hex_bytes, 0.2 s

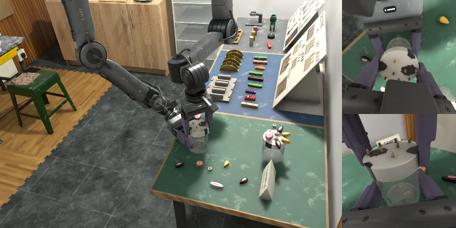R 28 764 826, 62 24 -75, -77 0 -64, 71. L 27 706 827, 0 100 0, 93 0 37, 75. Base. Camera 806, -6 61 79, 100 9 0

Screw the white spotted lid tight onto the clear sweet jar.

8008008008008008004BD7FE80385A8038036E43C5800800800
